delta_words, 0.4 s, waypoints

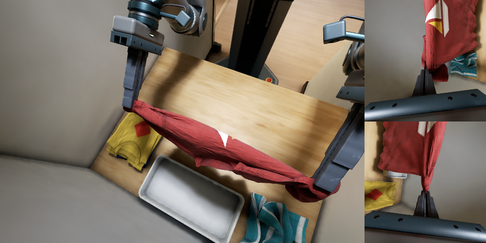R -172 391 189, -30 53 -79, -24 -85 -47, 4. L 177 327 12, -38 53 -76, 24 85 47, 2. Camera 812, -12 94 33, 99 12 0

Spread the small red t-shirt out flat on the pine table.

R away 1 tipaway 0 close 3 L up 1 away 1 tipaway 0 close 2
